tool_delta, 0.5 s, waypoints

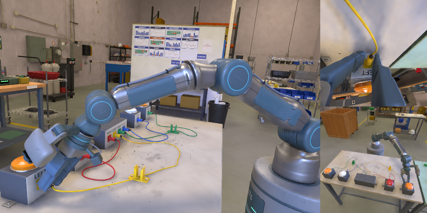R -273 337 497, -53 84 -12, -24 -29 -93, 23. Base. Camera 384, 2 22 98, 100 -7 0

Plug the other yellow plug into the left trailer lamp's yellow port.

R487524421500505499500 B500500500
